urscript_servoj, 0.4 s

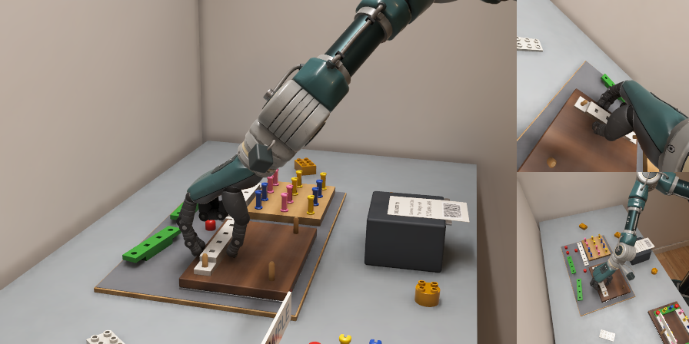R joints 39 106 -76 104 44 -40 88, 344 -613 43, -1 -3 -100, 59 -80 2, 34, tips 15 22 124, 23 71 125, 6 71 125, -10 41 64, -22 40 57. Torso joints 668. Base. Camera 829 74 443, -60 -73 -33, -77 64 0
servoj([0.6851, 1.8546, -1.3281, 1.8143, 0.7681, -0.6905, 1.5324])
rq_move(164)
set_thumb([0.015, 0.022, 0.124])
set_index([0.023, 0.071, 0.125])
set_middle([0.006, 0.071, 0.125])
set_ring([-0.010, 0.041, 0.064])
set_little([-0.022, 0.040, 0.057])
set_torso([0.668])
set_base([0.000, 0.000, 0.0000])

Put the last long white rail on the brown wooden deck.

servoj([0.6932, 1.8985, -1.2704, 1.8377, 0.8466, -0.8276, 1.5605])
set_thumb([0.015, 0.021, 0.124])
set_ring([-0.010, 0.041, 0.066])
set_little([-0.022, 0.040, 0.058])
set_base([0.000, 0.000, -0.0005])
